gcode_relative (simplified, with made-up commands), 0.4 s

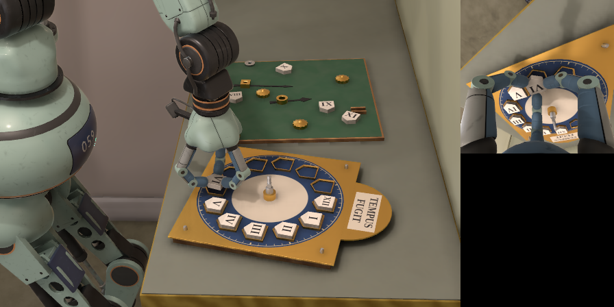R 380 -191 36, -1 0 -100, 86 50 -1, 27, tips 0 -24 133, 17 9 132, -18 10 132. Base. Camera 597 -1147 781, -16 80 -57, 99 16 -5

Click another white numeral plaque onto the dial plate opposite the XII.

G91 G1 X0.0 Y-0.8 Z-3.3 A0.1 B0.2 C0.4 S11.8
M100 (middle) 0.0 0.9 0.0
